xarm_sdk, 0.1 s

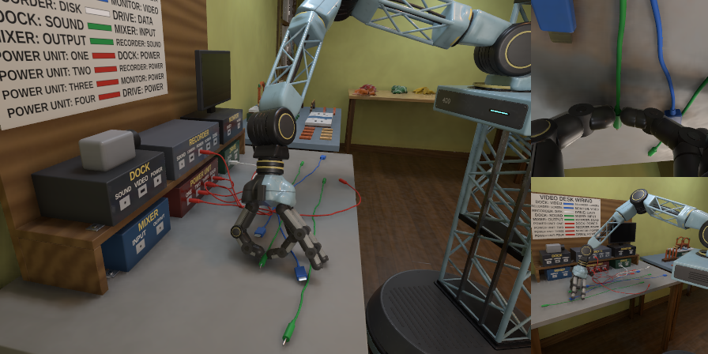R 764 293 13, 7 40 -91, -92 38 9, 5, tips 0 -17 157, 30 116 164, 0 11 160, -30 111 167. Camera 847 884 421, -12 -93 -35, -99 12 2
arm.set_servo_cartesian([763.8, 292.9, 13.1, 174.3, 23.2, -114.6])
arm.set_gripper_position(26)
arm.move_thumb(0.0, -17.1, 157.3)
arm.move_index(30.3, 116.4, 164.0)
arm.move_middle(0.0, 10.8, 159.9)
arm.move_ring(-30.3, 111.2, 167.4)

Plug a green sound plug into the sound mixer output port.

arm.set_servo_cartesian([763.7, 293.0, 36.6, 174.3, 23.2, -114.6])
arm.set_gripper_position(0)
arm.move_thumb(0.0, -8.6, 152.5)
arm.move_index(30.3, 110.8, 167.5)
arm.move_middle(0.0, -2.6, 152.1)
arm.move_ring(-30.3, 107.1, 170.2)
